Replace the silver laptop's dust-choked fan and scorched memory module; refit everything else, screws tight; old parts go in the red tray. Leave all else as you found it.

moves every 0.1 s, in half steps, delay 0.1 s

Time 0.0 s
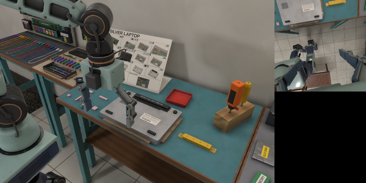C536 R477612370500600500588500452138e393520372

hold
B501498500
B502493500
B504485500
B506478500
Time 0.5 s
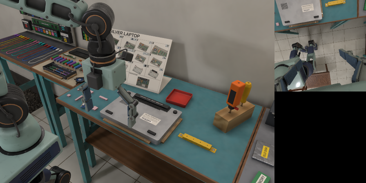C536 R479612370500600500588500452138e394520372

B508473500
B509469500
B510467500
B510467500
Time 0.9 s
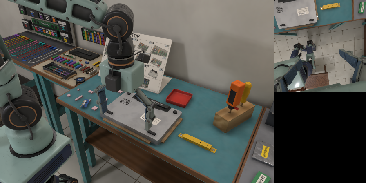C536 R491612367500600500588500452138e405520369

B509469500
B508472500
B507477500
B505483500
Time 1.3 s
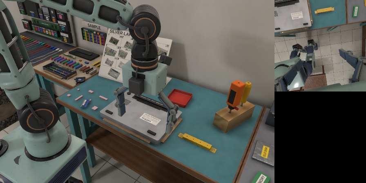C536 R505612364500600500588500452138e419520367

B503491501
hold
hold
hold
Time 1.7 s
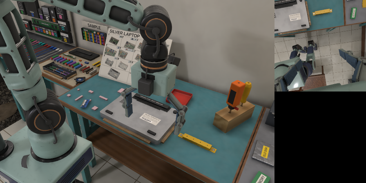C536 R509612364500600500588501452138e425520366

hold
hold
R507500517
R516502535
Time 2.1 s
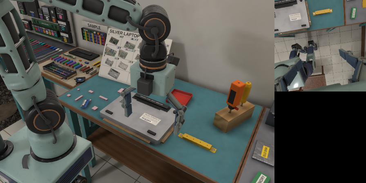C536 R508612364500600500588500452138e424520366

R527504562
R533506583
R528510593
R519512595502500499460
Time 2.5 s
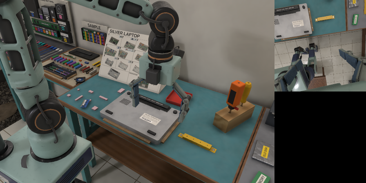C536 R514613379499600500588500452138e430520370

R508516596502502499460
R500520599502502499460
R492522595500502500460
R482524595500504500460
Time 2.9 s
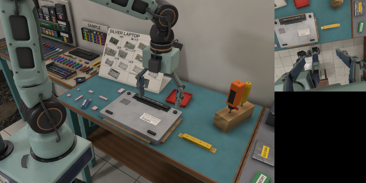C536 R516617397500600500587500451120e436520376

R474528593502504499460
R466530589503504500460
R463530586503502500468
R462532587502502499500
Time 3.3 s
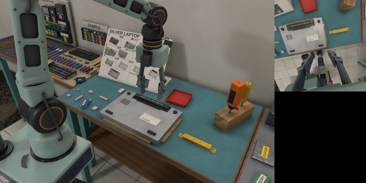C536 R510623419500600499585500448056e439521381

R462532587502504499500
R464530583
R466528576501502502500
R469526570501502502500
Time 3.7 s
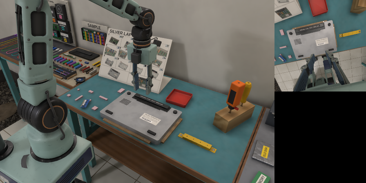C536 R502630438500600499584499446046e441522387

R478518551
R487510529502502499500
R494504512
hold
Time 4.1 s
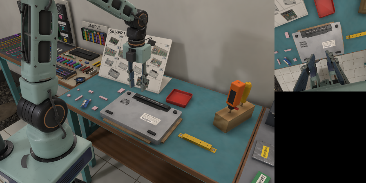C536 R497633448500600499584499445046e443523393

hold
hold
R502496499
R500486500e501486502
R500472500e501470502
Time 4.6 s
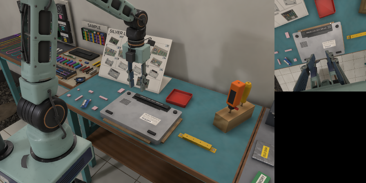C536 R497633448500600500584500445046e443523393

R501460502e501460502
R500450500e499458498
R500446500e498458497
R500452500e499458498
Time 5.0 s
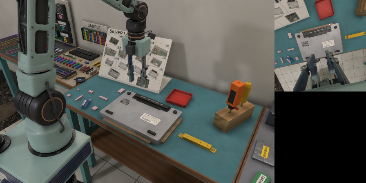C536 R497625448500600500584500445046e442515393

R500460500e501460502
R500464500e501460502
R500460500e502460499
R500460500e500460500
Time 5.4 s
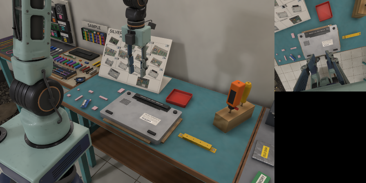C536 R497615448500600500584500445046e442506393

R500462500e501460502
R499462498e501460502
R500464500e501460502
R500470500e504460505
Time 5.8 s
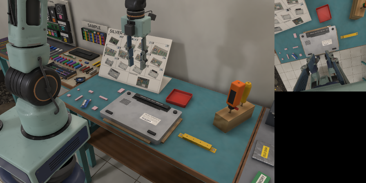C536 R497607448500600500584500445046e442497393

R500484500e504474505
hold
hold
hold
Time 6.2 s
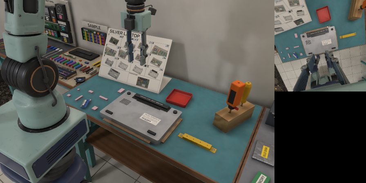C536 R497602448500600500584500445046e443492393

hold
R500500500
R502508503500506500500
R506518508500516500500
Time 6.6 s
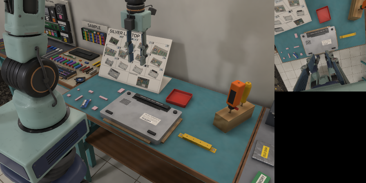C536 R497602448500600500584500445046e443492393

R509528513500526500500
R512536516500532500500
R513542518500536500500
R514544519500538500500
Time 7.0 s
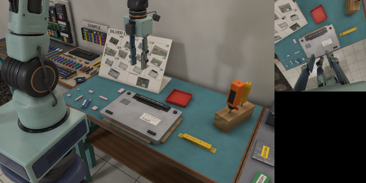C536 R499608450500600500573500431046e446493398

R514542519502538499500
R516542518502538499500
R513542518500538500500
R513542518500536500500
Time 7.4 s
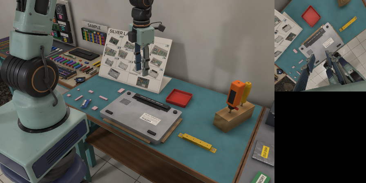C536 R503619455500600500547500412046e450497407

R513544518502536499500
R516542518502538499500
R514542519502538499500
R513542518500536500500
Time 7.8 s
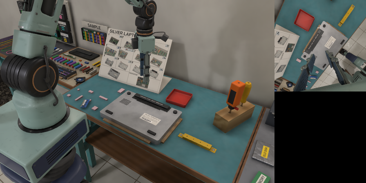C536 R506628459500600500520500402046e454502415

R513544518500536500500
R515542517502536499500
R515542517500538497500
R513542518500538497500
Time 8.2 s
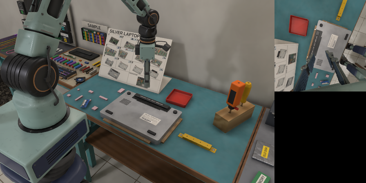C536 R509637463500600500493500400046e457508423

R512544521500536500500
R514542519500536500500
R515542517502536499500
R512542516502536499500
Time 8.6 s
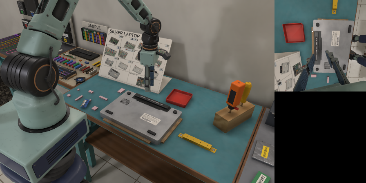C536 R511646467500600499468499405046e460516431

R511538515502534499500
R509536513500528500500
R507536510502518499500
R504540505502508499500
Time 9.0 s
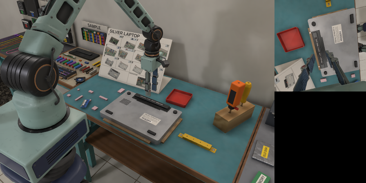C536 R514655471500600500444499417046e462523437

R501538502500502500500
R501530502
R500518500
hold
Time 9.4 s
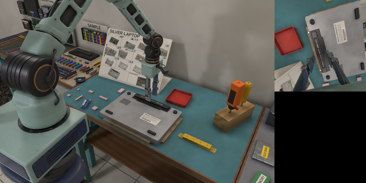C536 R514663471500600500443499418046e464528440

hold
hold
hold
R501516502
R501530504502502499500
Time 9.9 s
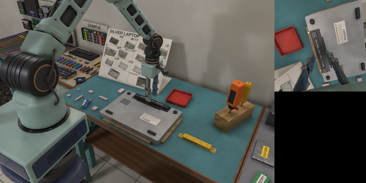C536 R514663471500600500443500418046e464529441

R500534503
R498524501
R500514500
hold
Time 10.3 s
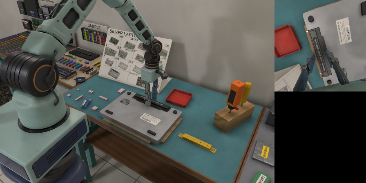C536 R514669472500600500442500419046e466532442

R501506502500500500460
R501506502499500498460
R501506502500500497460
R504506505502500499460
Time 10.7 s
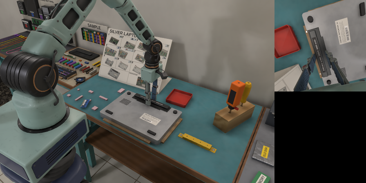C536 R514669471500600499442499419034e466533443

R501506502502500499500
hold
hold
hold
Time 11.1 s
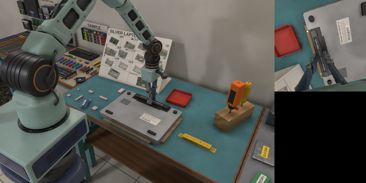C536 R514669472500600500442500418024e466533443

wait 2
R502498503
R505492506
R507486510
R508480511
R508474511
R505480506
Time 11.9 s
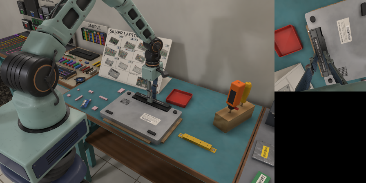C536 R515667473500600500442500419023e466533443

hold
R501490502
hold
hold
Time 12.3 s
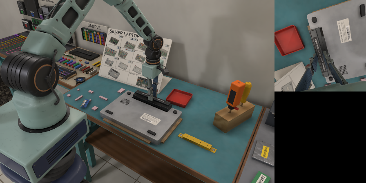C536 R515665474500600500442500419023e465531442

R498480501
R497464502
R489464505500496500500
R480478510500490500500
